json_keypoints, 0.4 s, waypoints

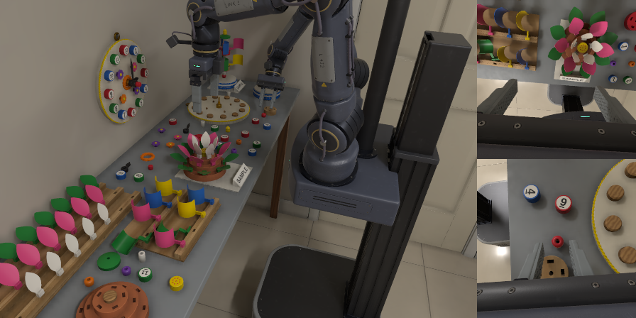R 359 -366 47, 2 54 -84, 100 -3 0, 36. L 402 191 284, 0 0 -100, 0 -100 0, 110. Base. Camera 52 1056 680, 24 -81 -53, -95 -31 4
{"right": {"points": [357.5, -430.8, 148.2, 331.6, -364.9, 47.4, 387.3, -366.7, 47.4]}, "left": {"points": [402.6, 190.8, 403.5, 402.4, 125.9, 283.5, 402.4, 255.9, 283.6]}, "base": [0.0, 0.0, 0.000]}

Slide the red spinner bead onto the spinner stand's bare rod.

{"right": {"points": [358.6, -413.9, 120.6, 332.7, -348.1, 19.8, 388.4, -349.8, 19.7]}, "left": {"points": [402.4, 190.7, 403.6, 402.3, 125.7, 283.6, 402.3, 255.7, 283.6]}, "base": [-0.1, 0.1, 0.000]}
